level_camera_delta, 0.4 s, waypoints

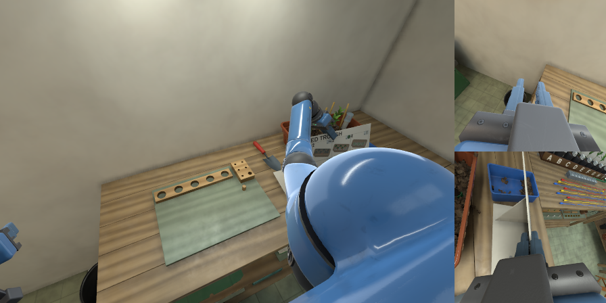R 457 538 674, 72 68 -14, 31 -50 -81, 7. L -499 429 189, -53 53 67, 78 1 62, 26. Base. Camera 804, 0 68 73, 100 0 0

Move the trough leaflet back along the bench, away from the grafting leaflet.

R500514499499500500493 L500500498499499500500 B500500500
